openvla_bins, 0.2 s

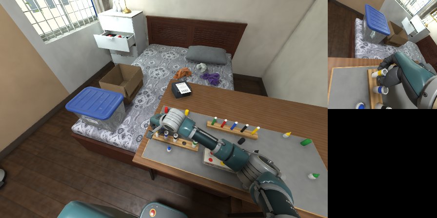R -36 116 667, 1 65 76, -61 -59 52, 15, tips 15 29 124, 24 58 126, 6 60 125, -10 40 66, -21 39 60. Base. Camera 1445, 0 -66 -75

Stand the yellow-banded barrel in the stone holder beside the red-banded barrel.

131 108 103 128 128 128 1 128 130 127 128 128 128 128 127 128 128 128 126 128 128 127 128 128 128
